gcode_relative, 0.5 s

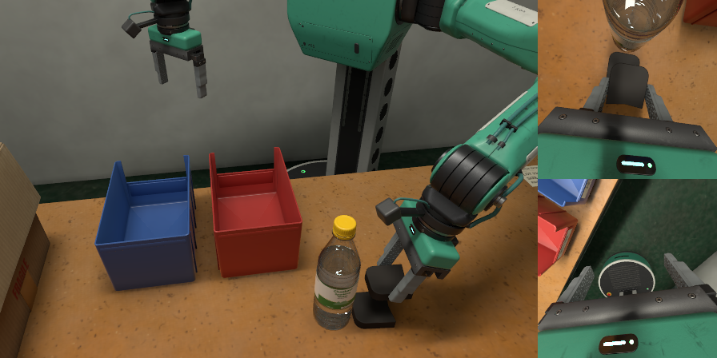R 616 -116 218, 0 0 -100, 0 -100 0, 110. L 726 445 80, 19 -24 -95, -76 -65 2, 56. Camera 1179 539 607, -63 -47 -61, -59 81 -1

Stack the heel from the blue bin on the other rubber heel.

T1 G91 G1 X0.0 Y-0.1 Z0.0
T2 G91 G1 X7.6 Y-0.6 Z-18.1 A0.0 B0.0 C0.0 S33.3
